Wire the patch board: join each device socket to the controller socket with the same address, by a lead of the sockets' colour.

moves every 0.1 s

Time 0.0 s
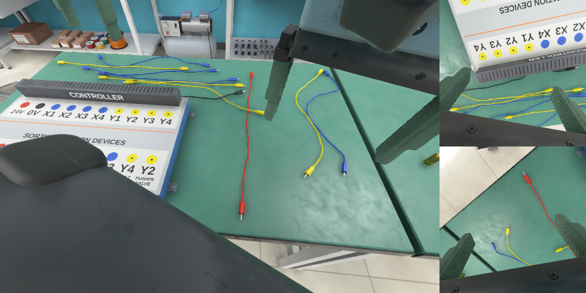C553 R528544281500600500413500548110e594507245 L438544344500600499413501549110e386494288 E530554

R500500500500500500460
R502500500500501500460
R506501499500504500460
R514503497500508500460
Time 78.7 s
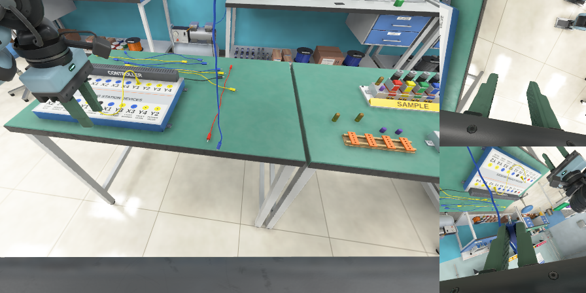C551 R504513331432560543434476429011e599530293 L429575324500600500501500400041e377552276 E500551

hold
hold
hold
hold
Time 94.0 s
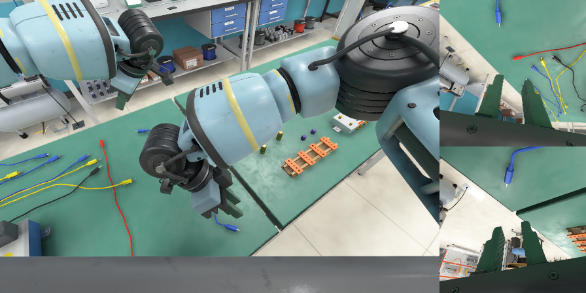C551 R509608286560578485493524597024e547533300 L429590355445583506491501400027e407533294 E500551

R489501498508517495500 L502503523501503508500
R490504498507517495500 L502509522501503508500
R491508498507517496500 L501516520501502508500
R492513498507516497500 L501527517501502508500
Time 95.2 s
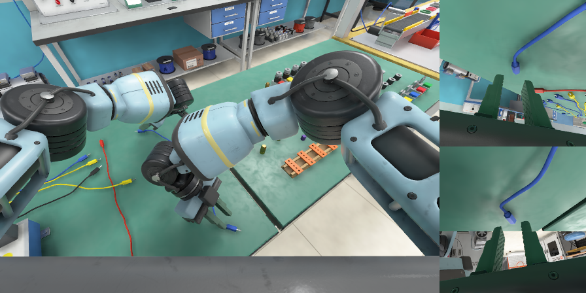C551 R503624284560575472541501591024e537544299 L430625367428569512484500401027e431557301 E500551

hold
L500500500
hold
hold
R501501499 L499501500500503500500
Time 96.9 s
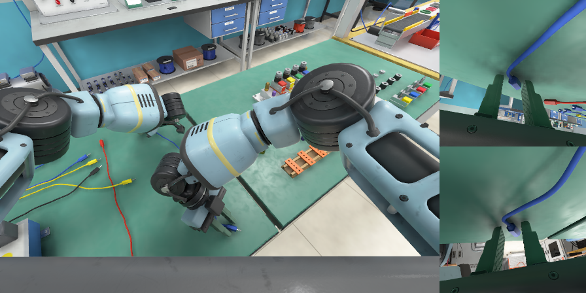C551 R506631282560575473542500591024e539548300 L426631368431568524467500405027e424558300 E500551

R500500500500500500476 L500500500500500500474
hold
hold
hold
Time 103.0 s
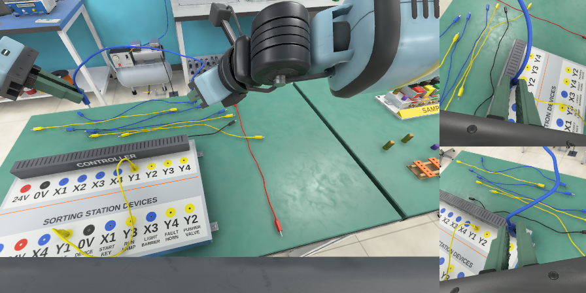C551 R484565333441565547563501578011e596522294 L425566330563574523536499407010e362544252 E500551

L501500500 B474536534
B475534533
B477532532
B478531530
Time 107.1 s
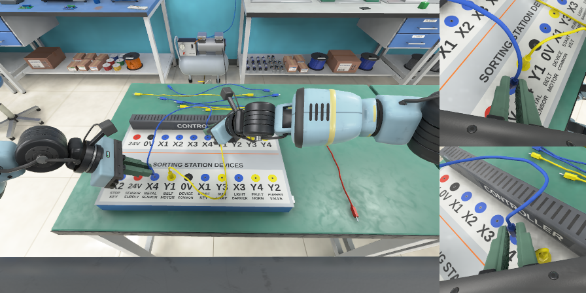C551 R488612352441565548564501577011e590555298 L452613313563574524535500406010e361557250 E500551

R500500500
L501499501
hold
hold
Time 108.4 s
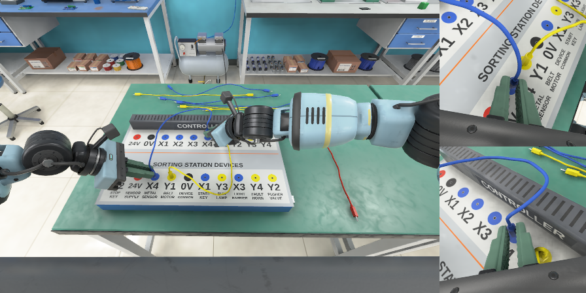C551 R488615353441565548563501577011e589557299 L453616313564573524535501406010e361558251 E500551

R501519498497500497500 L500516498
R502522498 L500518498497500502500
R502525497496500497500 L500521498496500503500
R502529497495500496500 L500523497
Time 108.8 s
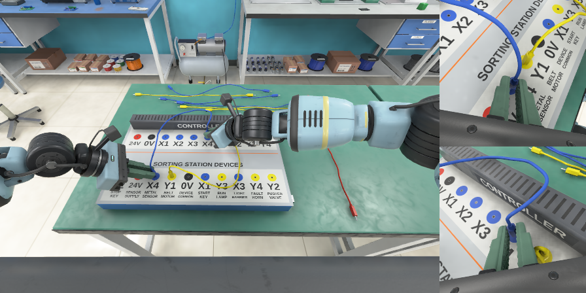C550 R488617353441564549563500577011e589558300 L453617314564573525535501407010e361559252 E500551

R502530497 L499525497495500504500
R502530496493500495500 L499523497
hold
hold
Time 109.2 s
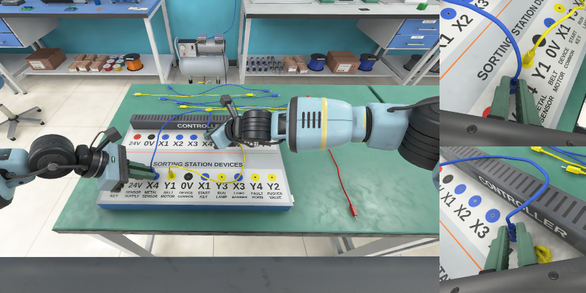C550 R488618354441565548563500577011e588558300 L453618314564573525536501407010e361559252 E500551

R502524497494500496500 L499519497495501504500
R502519497495500497500 L499515498496501504500
R501514498496500497500 L500510498497501503500
R501508499498500498500 L500505499498501502500
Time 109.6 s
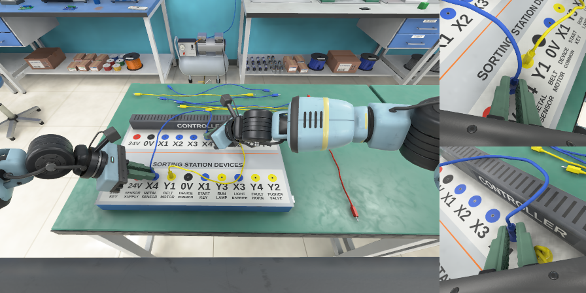C551 R488617352441565548563500577011e589558299 L453618313564573525536501407010e361559250 E500551

R501504500498500499500 L500502499
R501501500499500500500 L500499500499501502500
R501500500
hold
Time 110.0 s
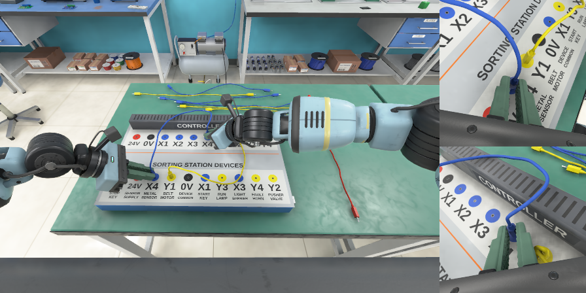C551 R488617352441565548563501577011e589558298 L453617312563574524535500406010e361559250 E500551

hold
L500500500500500500500
hold
hold
hold
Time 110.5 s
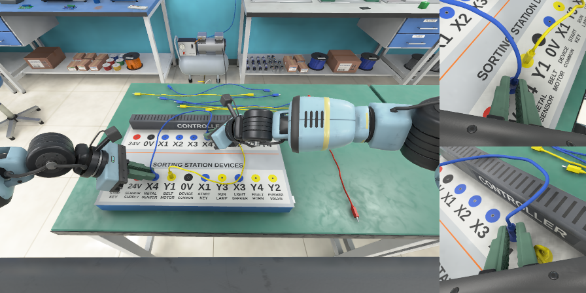C551 R488617352441565548563501577011e589558298 L453618313563574523535500406010e361559250 E500551

R500500500500500500510 L500500500500500500511
hold
R501501500
hold
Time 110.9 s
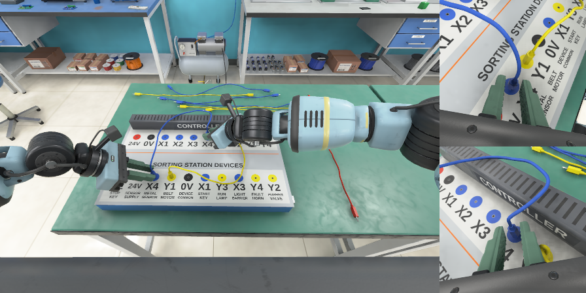C551 R488617352441565548563501578021e589558298 L453617313563574524535500406021e361559251 E500551

R502500500 L499499499
R504494498 L497493498
R507484495 L493483497
R511472492 L488472496
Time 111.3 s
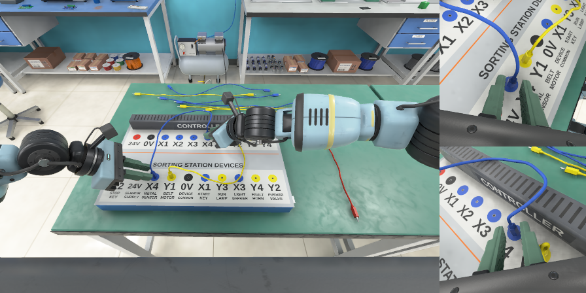C551 R489615351441565548563501577021e591556298 L452615312563574523535500406021e360557248 E500551

R515463491499500498500 L486465497500501501500
R519462493498498494500e513457496 L488462502501504505500
R522465497497496489505e508450495 L493464509503506510500
R525468502496495485500 L497467515503508514500
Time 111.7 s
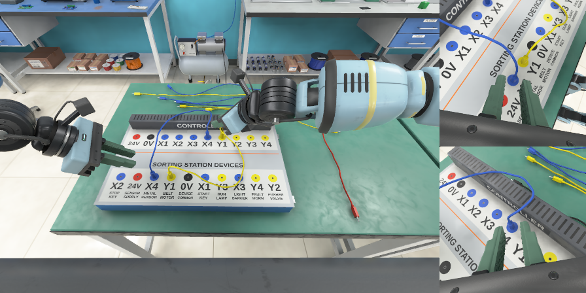C551 R498598348446571545561497579027e597539295 L446597313559578522530505405021e359552246 E500551

R526470505495494484500 L500469519504509516500
R526475506494494483500 L502473520504509516500
R524475506494493483500 L503474520504509516500e519483534
R524476506495493483500 L503475521504509516500e521480533
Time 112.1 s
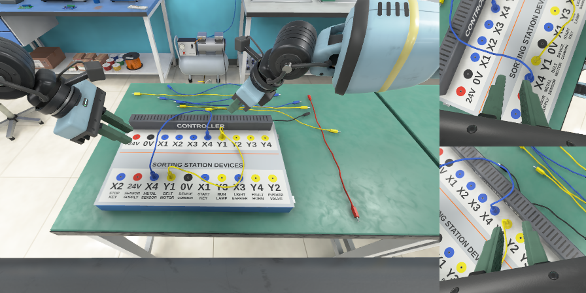C551 R509585350462585535552489585026e596526293 L447585321541589520514516402021e365546260 E500551

R524477507495494483500 L503476521504509516500
R524477507495494483500 L504476520504510516500
R524477507495494483500 L504477520504510516500
R523478507495494484500 L503478520504509515500
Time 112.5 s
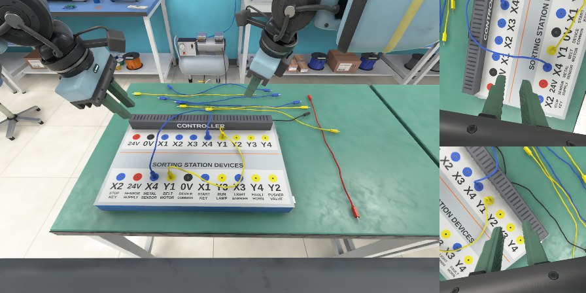C551 R518576353479594527541484590026e591519293 L448575329524595520497522402021e375537273 E500551

R520481506496495486500 L502480517504507513500
R514486504497497490500 L502486512503505510500
R508493502498498494500 L501492507502503506500
R503497501
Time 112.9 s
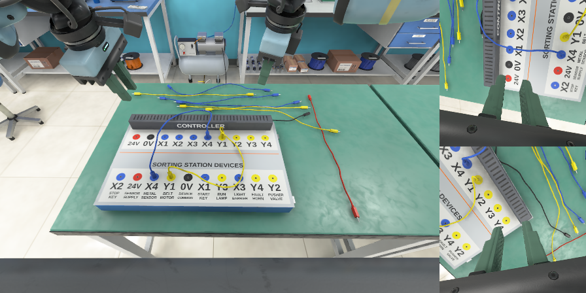C551 R526568355495598520532482593026e586515293 L449567336509597523483525405021e382532279 E500551

L500499501
R500500500
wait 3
L500501500
hold
L499501500
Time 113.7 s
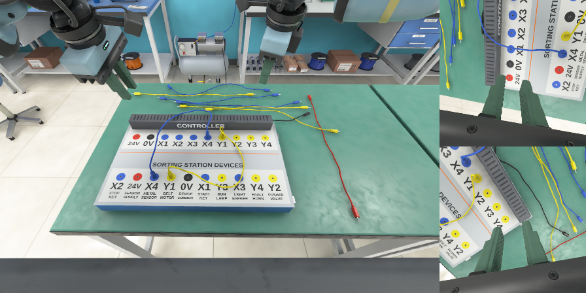C551 R526568355496598520531482593026e586515293 L449567336509597524482525405021e382532279 E500551

hold
hold
hold
B505501500
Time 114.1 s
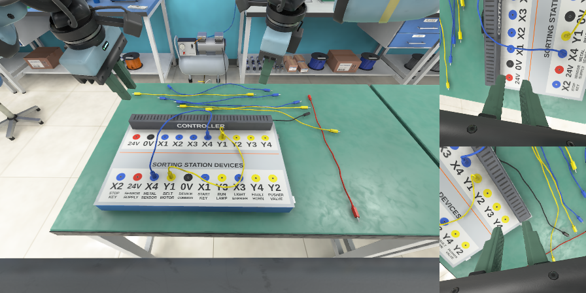C551 R526568355496598520531482593026e586515293 L448567336509597524482525405021e382532279 E500551

B515503500
L500501502 B527506499
B539509499
B549512499
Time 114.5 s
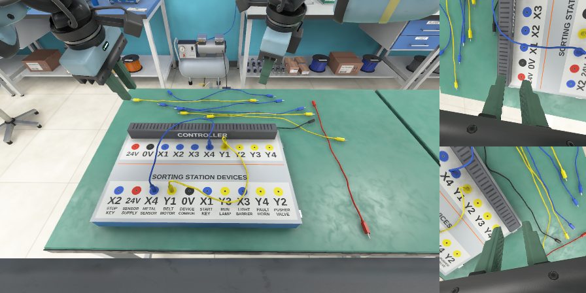C551 R526568355496598520531482593026e587515291 L449567336509597524483525405021e383532277 E500551

B556513499
B560514499
B562514499
B561514499
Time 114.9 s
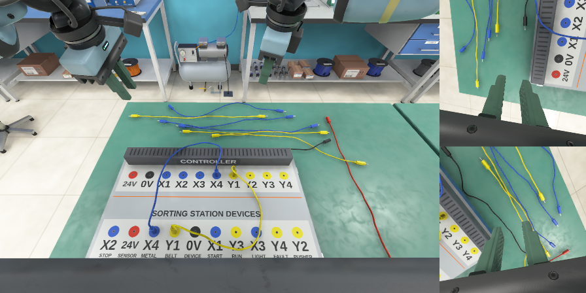C551 R526568355496598520531482593026e587515290 L449567336509597524483525405021e383532275 E500551

B557513498
B552512498
B544510499
B534508500
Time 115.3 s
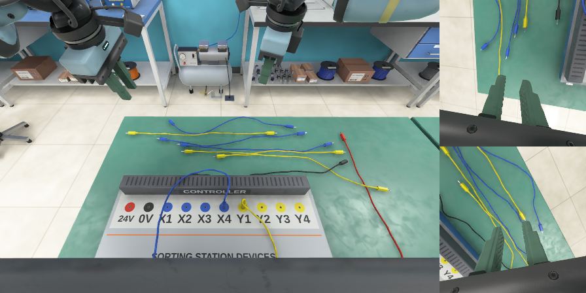C551 R526568355496598520531482593026e587515292 L449567336509597524483525405021e383532278 E500551

B522506500
B509503500
hold
hold
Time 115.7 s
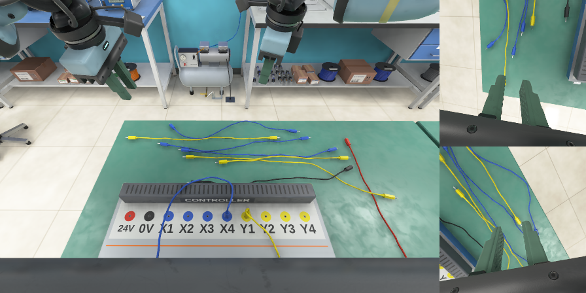C551 R526568355496598520531482593026e586515293 L449567336509597524482525405021e382532279 E500551

hold
hold
hold
hold
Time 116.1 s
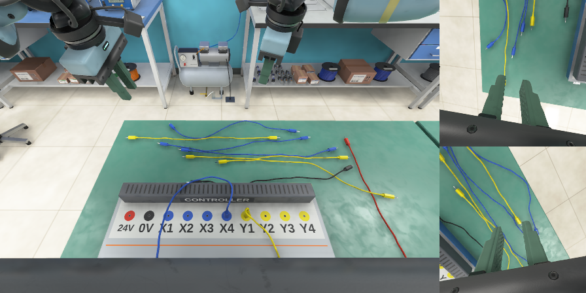C551 R526568355496598520531482593026e587515293 L449567336509597524482525405021e382532279 E500551

hold
hold
hold
R504503502499499498500 L501503504500501502500
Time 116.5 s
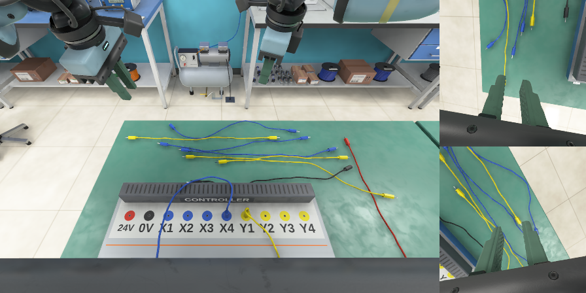C551 R526568355496598520531482593026e587515293 L449567336509597524482525405021e382532279 E500551

R509505503499498495500 L502506508501503505500
R517510505498496491500 L504511514503505509500
R525515508496495487500 L505515520504507513500
R529518510495494484500 L506517525504509515500
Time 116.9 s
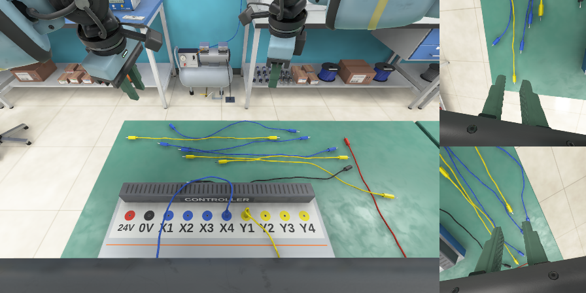C551 R535573358510598516523482596026e584516294 L450573343496596528470525408021e388532284 E500551

R530518510495494483500 L507518527504510516500
R530517510496494483500 L507518526504509516500
R531517510496493484500 L507518526504509516500
R530519510495493484500 L507520525504509516500
